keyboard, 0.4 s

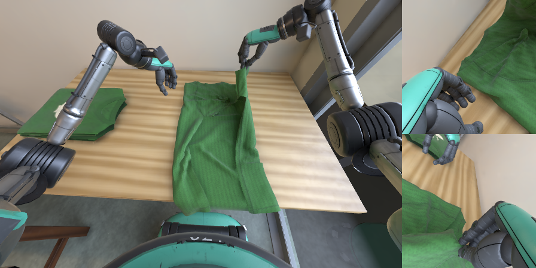R 162 268 506, -18 98 13, -93 -21 31, 0, tips 15 38 125, 22 51 126, 4 49 126, -12 47 122, -28 49 110. L -124 318 430, 2 100 -2, -45 -1 -89, 30, tips 15 -24 125, 21 -69 126, 4 -69 125, -12 -69 122, -28 -71 109. Base. Head 3 46. Camera 1247, -1 82 57, 100 1 0

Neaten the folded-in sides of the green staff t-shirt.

R> a40 f11 w1 i1 j2
